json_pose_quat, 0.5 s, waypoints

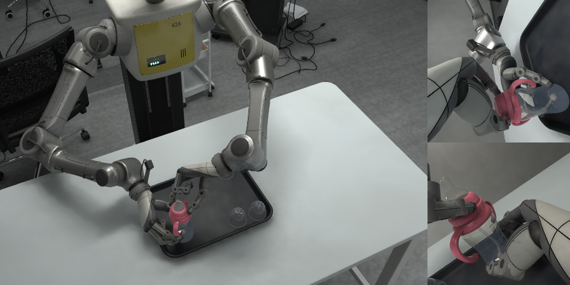R 745 -216 41, 56 70 -44, 78 -62 -1, 49, tips 13 16 134, 25 81 136, 6 82 135, -11 47 60. L 739 -203 139, 41 -65 -64, 84 55 -1, 25, tips 14 -22 133, 16 -78 136, 7 -48 71, -11 -45 63. Camera 1475 -445 1207, -62 29 -73, 43 90 -1
{"right": {"position": [0.745, -0.216, 0.041], "rotation": [0.231, -0.765, -0.368, -0.475], "gripper": 0.049, "thumb": [0.013, 0.016, 0.134], "index": [0.025, 0.081, 0.136], "middle": [0.006, 0.082, 0.135], "ring": [-0.011, 0.047, 0.060]}, "left": {"position": [0.739, -0.203, 0.139], "rotation": [0.370, 0.429, 0.798, -0.207], "gripper": 0.025, "thumb": [0.014, -0.022, 0.133], "index": [0.016, -0.078, 0.136], "middle": [0.007, -0.048, 0.071], "ring": [-0.011, -0.045, 0.063]}}

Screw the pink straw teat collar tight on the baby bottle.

{"right": {"position": [0.745, -0.215, 0.040], "rotation": [0.232, -0.763, -0.373, -0.474], "gripper": 0.034, "thumb": [0.016, 0.060, 0.120], "index": [0.024, 0.061, 0.130], "middle": [0.006, 0.060, 0.128], "ring": [-0.011, 0.046, 0.060]}, "left": {"position": [0.740, -0.204, 0.137], "rotation": [0.364, 0.447, 0.788, -0.215], "gripper": 0.009, "thumb": [0.015, -0.055, 0.123], "index": [0.021, -0.042, 0.122], "middle": [0.007, -0.048, 0.070]}}
